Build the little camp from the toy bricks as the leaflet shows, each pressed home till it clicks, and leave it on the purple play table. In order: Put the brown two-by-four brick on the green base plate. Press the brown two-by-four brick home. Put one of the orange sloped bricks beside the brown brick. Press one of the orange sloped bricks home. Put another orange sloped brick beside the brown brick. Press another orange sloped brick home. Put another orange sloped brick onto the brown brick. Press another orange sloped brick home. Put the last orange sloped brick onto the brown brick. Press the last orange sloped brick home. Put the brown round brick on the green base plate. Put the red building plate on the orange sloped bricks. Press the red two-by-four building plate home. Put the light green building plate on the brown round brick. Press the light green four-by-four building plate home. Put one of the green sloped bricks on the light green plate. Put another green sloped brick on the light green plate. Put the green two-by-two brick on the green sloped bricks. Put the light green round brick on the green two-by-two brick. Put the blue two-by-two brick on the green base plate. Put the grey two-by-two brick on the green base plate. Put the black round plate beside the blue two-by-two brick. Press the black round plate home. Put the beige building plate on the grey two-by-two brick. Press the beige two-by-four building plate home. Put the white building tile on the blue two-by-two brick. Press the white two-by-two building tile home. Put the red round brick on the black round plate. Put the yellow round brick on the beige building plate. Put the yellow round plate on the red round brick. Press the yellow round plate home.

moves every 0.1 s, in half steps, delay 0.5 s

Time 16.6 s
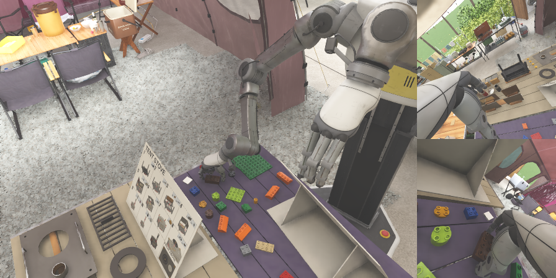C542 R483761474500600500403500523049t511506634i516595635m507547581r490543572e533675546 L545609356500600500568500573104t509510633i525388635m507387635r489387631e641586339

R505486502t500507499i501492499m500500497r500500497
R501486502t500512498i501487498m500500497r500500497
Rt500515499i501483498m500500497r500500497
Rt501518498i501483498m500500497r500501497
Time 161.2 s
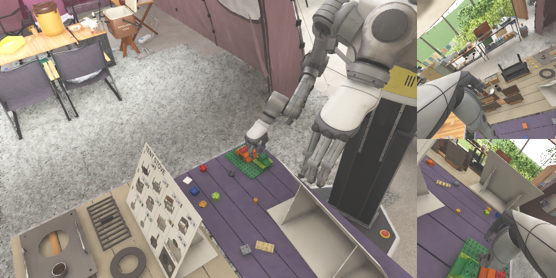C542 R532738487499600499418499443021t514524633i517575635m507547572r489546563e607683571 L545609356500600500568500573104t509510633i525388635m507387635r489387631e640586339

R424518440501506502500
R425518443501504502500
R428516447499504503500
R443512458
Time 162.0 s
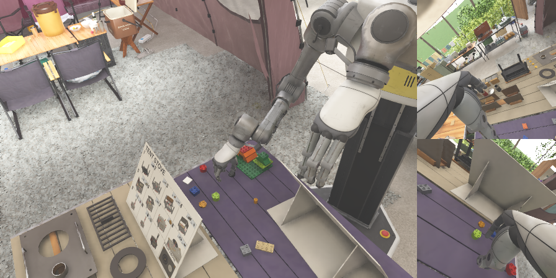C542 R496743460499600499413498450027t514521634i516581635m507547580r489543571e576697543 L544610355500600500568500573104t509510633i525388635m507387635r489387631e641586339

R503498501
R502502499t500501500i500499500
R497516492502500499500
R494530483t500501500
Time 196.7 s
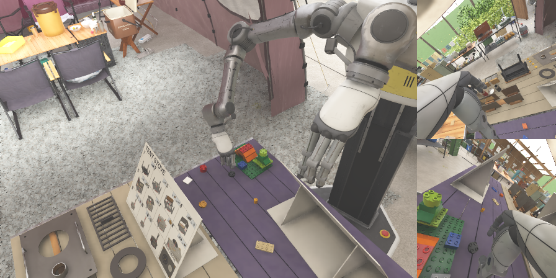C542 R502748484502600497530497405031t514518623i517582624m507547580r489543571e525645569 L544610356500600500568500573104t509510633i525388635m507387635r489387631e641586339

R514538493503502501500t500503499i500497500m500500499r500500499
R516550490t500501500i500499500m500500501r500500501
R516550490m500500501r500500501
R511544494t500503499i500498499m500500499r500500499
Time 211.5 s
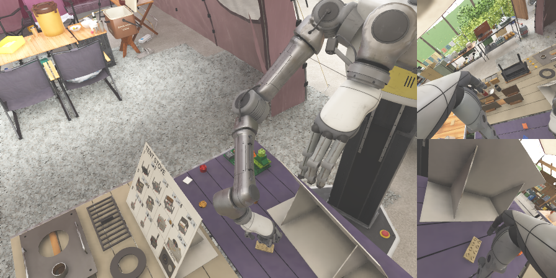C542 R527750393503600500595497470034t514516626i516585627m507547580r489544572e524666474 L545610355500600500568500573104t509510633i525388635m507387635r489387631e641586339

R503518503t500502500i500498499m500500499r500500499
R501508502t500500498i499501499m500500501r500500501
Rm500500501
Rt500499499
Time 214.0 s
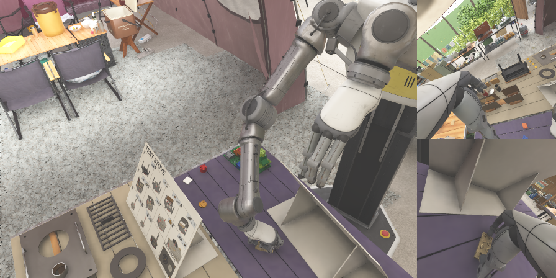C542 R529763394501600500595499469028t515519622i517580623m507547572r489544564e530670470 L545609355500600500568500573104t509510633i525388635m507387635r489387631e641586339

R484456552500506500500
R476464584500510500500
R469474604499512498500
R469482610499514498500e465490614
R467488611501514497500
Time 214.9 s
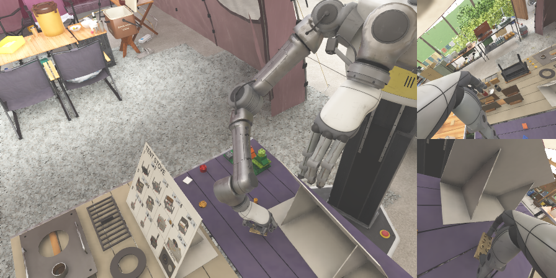C542 R525754409500600499593500464029t515519622i517580623m507548570r489545562e520670493 L545609356500600500568500573104t509510633i525388635m507387635r489387631e641586339

R475492610501520497500
R477492610500522500500
R482492612500522500500
R484492612500522500500e512456589
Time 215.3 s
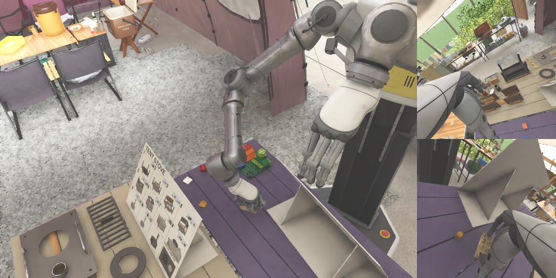C542 R518751432500600499589500453029t515519622i517580623m507548570r489545562e516666518 L544610355500600500568500573104t509510633i525388635m506387635r489387631e641586339

R482492612500522500500
R481492610500522500500
R484496612502522499500
R484498612502524499500
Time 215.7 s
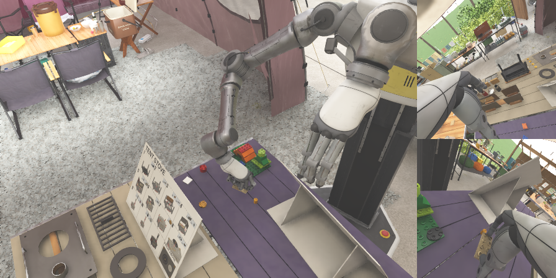C542 R513750453501600499582499443029t515519622i517580623m507548570r489545562e517660541 L544609356500600500568500573104t509510633i525388635m507387635r489387631e641586339

R484500612500522500500
R485506603500520500500
R488512587500518500500
R494522555500512500500
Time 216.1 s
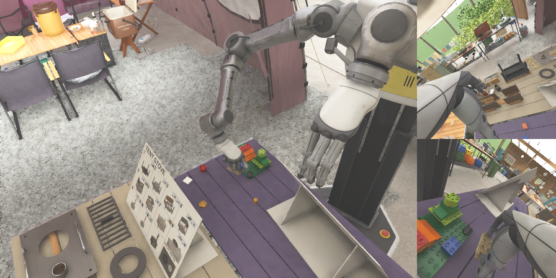C542 R508748479500600499570499429029t515519622i517580623m507548570r489545562e521650560 L544609356500600500568500573104t509510633i525388635m507387635r489387631e641586339

R498526526
R502518506
hold
R502498499
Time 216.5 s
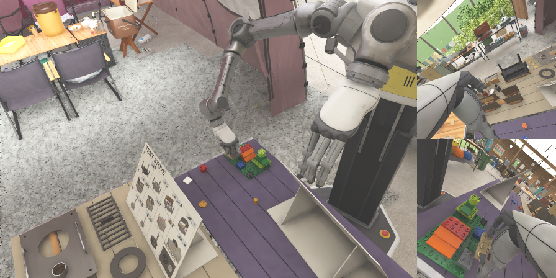C542 R504749502500600499558499418029t515519622i517580623m507548570r489545562e527641573 L545609356500600500568500573104t509510633i525388635m507387635r489387631e641586339

hold
hold
R504498499502500499500
R506500494504498499500
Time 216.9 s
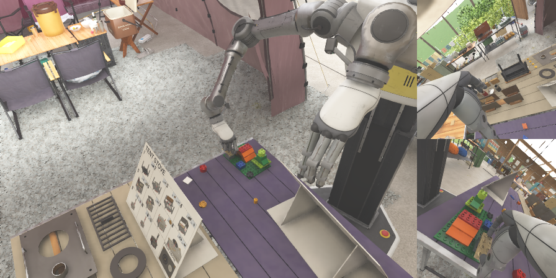C542 R503753510500600499553498415029t515519622i517580623m507548570r489545562e530643575 L544609356500600500568500573104t509510633i525388635m506387635r489387631e641586339

R507502491503496497500
R507502491501496497500
R502504495
R500506500
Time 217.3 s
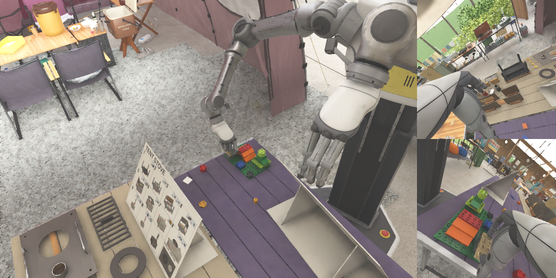C542 R503754510500600499553499415029t515519622i517580623m507548570r489545562e530643575 L544609356500600500568500573104t509510633i525388635m507387635r489387631e641586339

R501504497
R504502494e492502490
R507502495e494500494
R509500501
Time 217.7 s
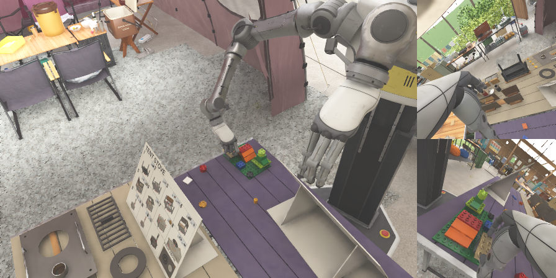C542 R504754509502600501555499416029t515519622i517580623m507548570r489545562e529644574 L544610356500600500568500573104t509510633i525388635m507387635r489387631e641586339

R508500506
R503500508
R498500505
R494500502
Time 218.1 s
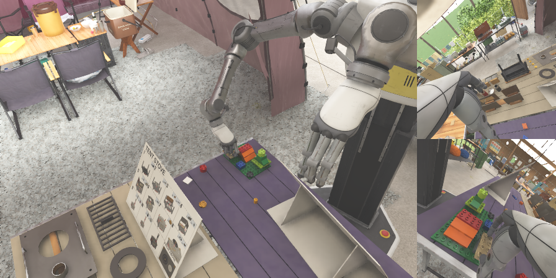C542 R504755508502600501555499416029t515519622i517580623m507548570r489545562e529645573 L545609356500600500568500573104t509510633i525388635m507387635r489387631e641586339

R499500498
R503500497
hold
hold
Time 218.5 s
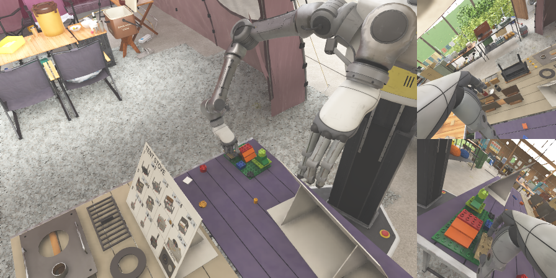C542 R505755508502600501555499416029t515520622i517580623m507548570r489545562e529644573 L544610356500600500568500573104t509510633i525388635m507387635r489387631e641586339

hold
R504498499t500502500i500497499
Rt500501500i500500501
R504498499t500499500i500501500
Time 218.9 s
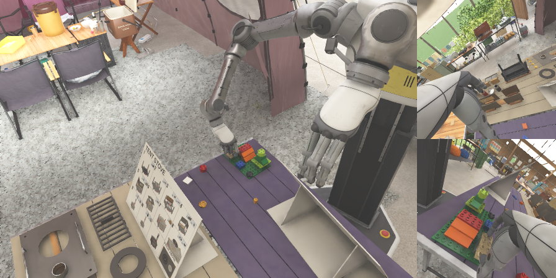C542 R504755509502600501555499416029t515519622i517580623m507548570r489545562e529645573 L545609356500600500568500573104t509510633i525388635m507387635r489387631e641586339

R504496499t500500501i500501500
R504486499t500500501
R504474499t500499501i500501500
R511474490492500496500t499496505i500504503
R522482478484500491500t499495506i500508507m500499504r500499504
R527492469480500490500t499497504m500500506r500499506
R524496471480500492500t500498501i500503503m500500506r500499506
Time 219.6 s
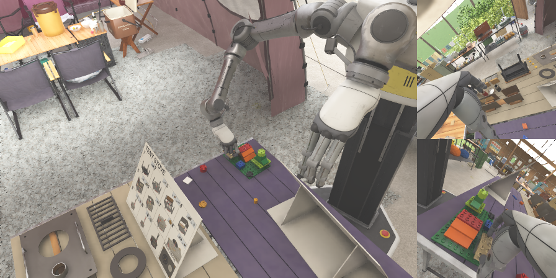C542 R504755508502600501555499416030t514518622i517581623m507548570r489545562e529644573 L544610356500600500568500573104t509510633i525388635m507387635r489387631e641586339

R517504483487500494500m500500505r500500504
R509510495t500499500m500499504r500500503
R504512499
R502512499
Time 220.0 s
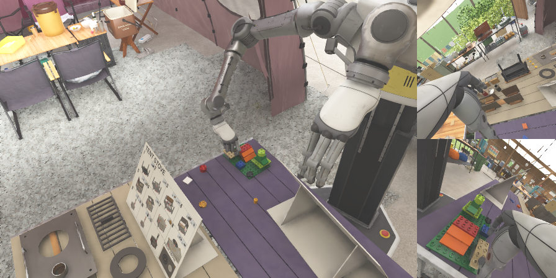C542 R507751506505600495555493417036t513514627i517586627m507548571r489544563e530643574 L545609356500600500568500573104t509510633i525388635m506387635r489387631e641586339

R503514501
R503518501t500497501
R504522501
R504524501t499496502
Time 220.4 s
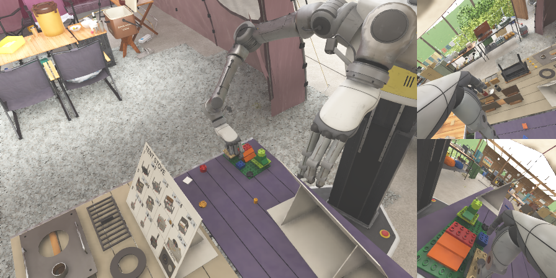C542 R510752501509599486554483418039t513513628i517589630m507547578r489544570e532648574 L544609356500600500568500573104t509510633i525388635m507387635r489387631e641586339

Rt499495503
R506522500t499494504
Rt499493504
hold
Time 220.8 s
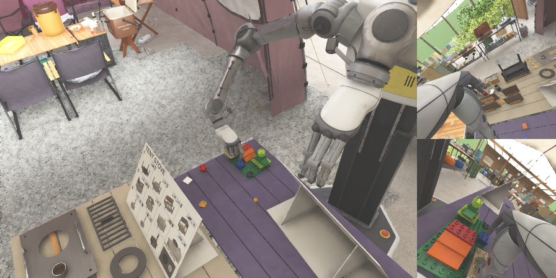C542 R510753501509599487554484418037t513515627i517589630m507547580r489544571e532649573 L545609356500600500568500573104t509510633i525388635m507387635r489387631e641586339

R506520500
R505506502
R505490502
R503472501e496482506
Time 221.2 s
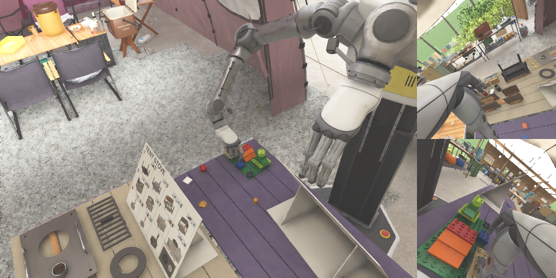C542 R509754501508599488555486417036t514516626i517589630m507547580r489544571e532649573 L545609356500600500568500573104t509510633i525388635m507387635r489387631e640586339

R496454495497504499500t499495500
R477444476503514501500t500501499
R456444454505522502500t501504497i500499498
R440450436505530502500t502508495i500495495
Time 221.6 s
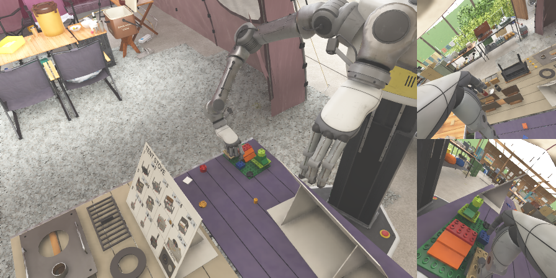C542 R510753501508599488555486417037t513515628i517589630m507547580r489544571e532649573 L545610355500600500568500573104t509510633i525388635m507387635r489387631e640586339

R433460430506534504500t502506495e464482468
R433472435508536504500t501504496i500495496
R437480440508536504500t501502497i500497498
R444490454505538502500
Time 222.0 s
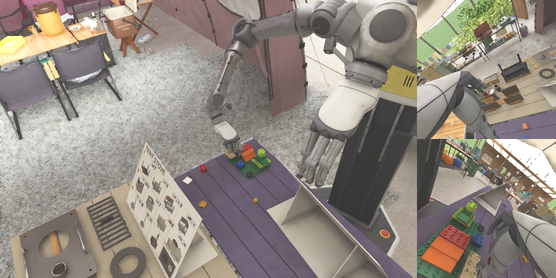C542 R507746499508599488551485415042t512509629i517589630m507547580r489544571e530642575 L544609356500600500568500573104t509510633i525388635m507387635r489387631e641586339

R450498467503538503500t501502500
R453506480503538503500t499499503i500498500
R454512489503538503500t500504502i501494499m500500499r500500499
R454516497501538502500t501502499i499500500m500500501r500500501
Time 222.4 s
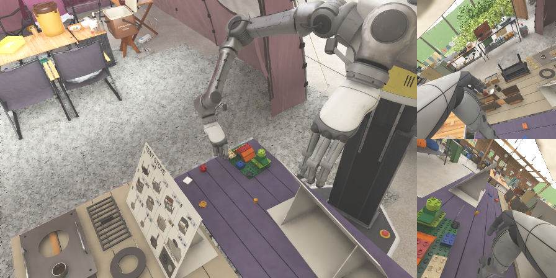C542 R493738486504600492530491405031t514517624i517583625m507547580r489544571e523638570 L544610355500600500568500573104t509510633i525388635m507387635r489387631e641586339

R458518500501538502500t500504498i500498499m500501500r499500500
R458518502501538502500t500500498i499503500m500500501r500500501
R456518502501536502500i500502500
R455520505501538502500t500499500
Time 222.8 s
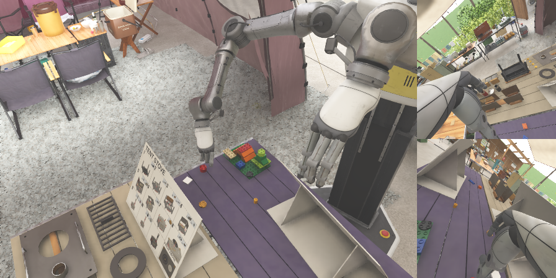C542 R481737478501600495503495400029t514519623i517581624m507547580r489544571e519638565 L545609356500600500568500573104t509510633i525388635m507387635r489387631e641586339

R456520507503538503500
R458520508503538503500
R459518510501536502500
R467516509501530502500
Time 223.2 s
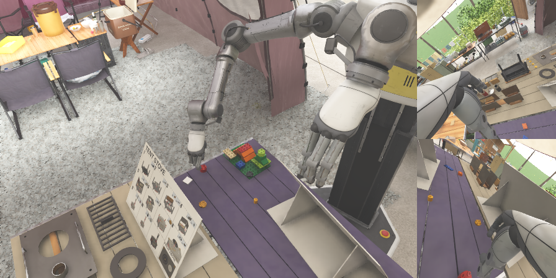C542 R473740478501600496479496402025t515522622i517578623m507547580r489544571e519642563 L544609356500600500568500573104t509510633i525388635m507387635r489387631e641586339

R477512506503522501500
R489508504
R499502503501504502500
hold
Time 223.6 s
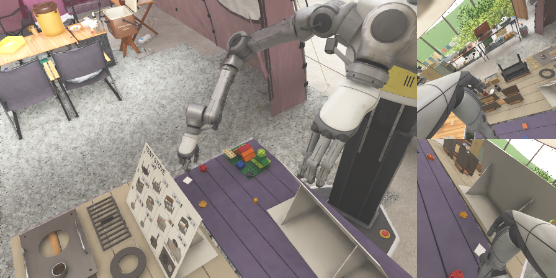C542 R462745479499600497451497413027t515521622i517581623m507547581r489544572e525654561 L544609356500600500568500573104t509510633i525388635m507387635r489387631e641586339

hold
hold
hold
hold
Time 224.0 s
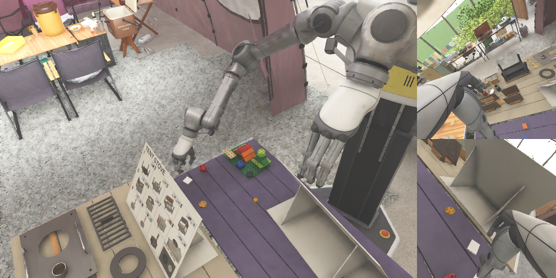C542 R456748480499600498438498422027t515521622i517581623m507547581r489544572e528661558 L544610356500600500568500573104t509510633i525388635m507387635r489387631e641586339

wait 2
R502516489t500501500i500499500
R502536480502498499500t500502500
R502546476t500503500i500498500m500500499r500500499
R502548480503498501500t500501500i500499500r500499500
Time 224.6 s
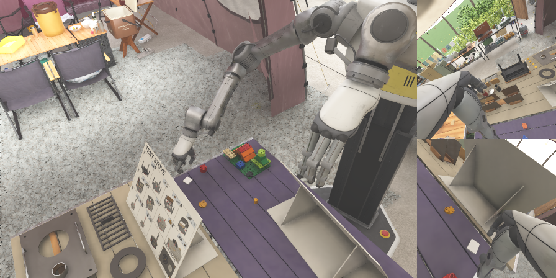C542 R456748480499600498437497422027t515521622i517581623m507547581r489544572e529662558 L544610356500600500568500573104t509510633i525388635m506387635r489387631e641586339

R503544490r500499500
R503534497t500501500i500499500
R503522501t501505500i501495500m500500501r500501500
R503516501t501508500i501492500
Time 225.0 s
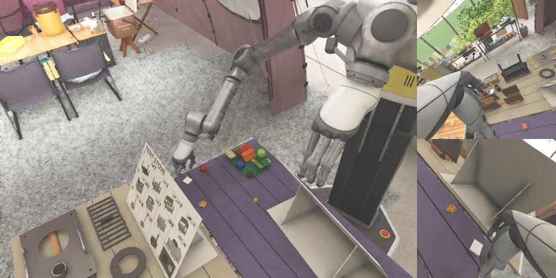C542 R456753478499600498438498422025t515522622i517580623m507547581r489544572e528664555 L545609356500600500568500573104t509510633i525388635m507387635r489387631e641586339

Rt502510500i501490501
Rt500502500i500498500m500500499r500500499
Rt500504498i500497498m500500497r500500497
Rt500504498m500500496r500500497
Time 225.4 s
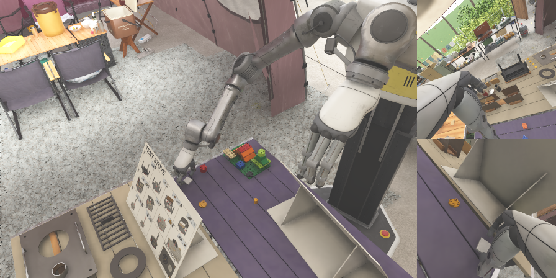C542 R456762476499600499438499421024t515523622i517579623m507547580r489543571e529669548 L544610356500600500568500573104t509510633i525388635m507387635r489387631e641586339

Rt501506499i501495499r500500497
Rt500505499m500500497r500500497
Rt500505499m500500497r500500497
Rt500505499m500500497r500500497
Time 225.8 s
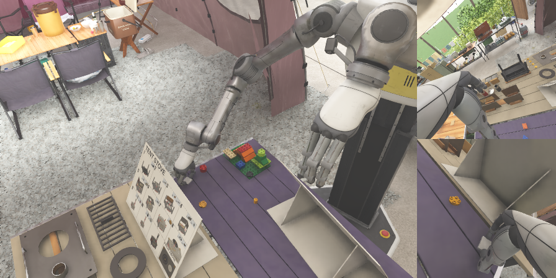C542 R456764476499600499438499421013t516529623i518571624m507547580r489544571e529670547 L545609356500600500568500573104t509510633i525388635m507387635r489387631e641586339

Rt500505499m500500497r500501497
hold
Rm500501497r500501498
hold
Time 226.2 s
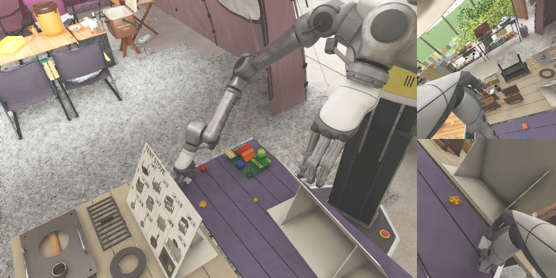C542 R456764476499600499438499421013t516530622i518571623m507547575r489544567e529670547 L544609356500600500568500573104t509510633i525388635m507387635r489387631e641586339

hold
R507480502
R516460503500502500500
R542450511500506500500
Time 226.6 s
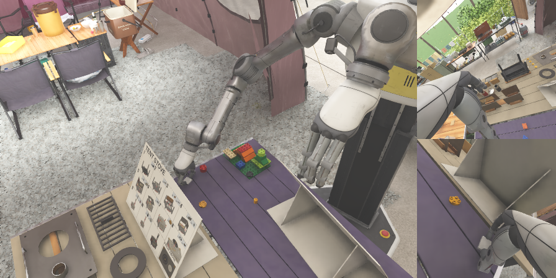C542 R456764476499600499438499421013t516530622i518571623m507547572r489545563e529670547 L544610356500600500568500573104t509510633i525388635m507387635r489387631e641586339

R572452517499510498500
R591458523499514498500
R598464525500514500500
R603468528500514500500
